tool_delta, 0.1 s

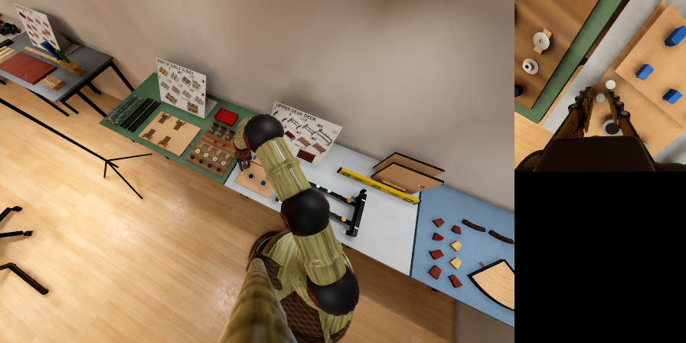R -78 1022 482, 0 100 0, 97 0 24, 32. Base. Camera 1052, 0 92 40, 100 0 0

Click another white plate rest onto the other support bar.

R500500500500500500468 B500500500
